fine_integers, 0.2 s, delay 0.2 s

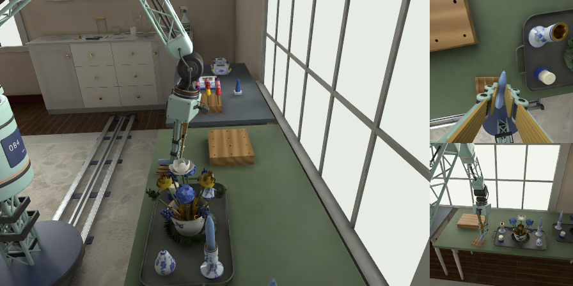R 747 -73 86, -22 -3 -98, -30 -95 9, 19. Base. Camera 847 -1096 689, 4 88 -48, 100 -6 -3
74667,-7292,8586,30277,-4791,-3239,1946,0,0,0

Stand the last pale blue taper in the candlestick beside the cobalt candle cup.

76272,-8968,11003,28272,-7093,-147,1077,-2,14,-1
